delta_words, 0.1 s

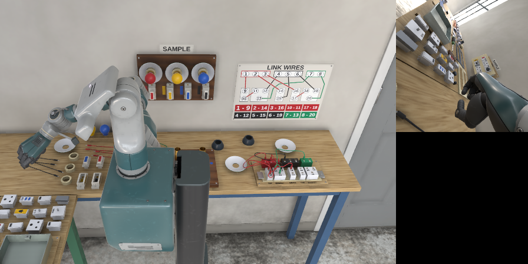R -632 975 979, -53 85 -7, -28 -25 -93, 5, tips 18 33 107, 18 62 107, 7 44 75, -10 40 66, -21 39 60. Base. Camera 1916, 2 63 78, 100 -3 0

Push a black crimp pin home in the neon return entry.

R right 25 down 25 away 20 tipaway 3 ccw 2 tipright 7 open 1t500500500i500500500m500500500r500500500l500500500 B500500500
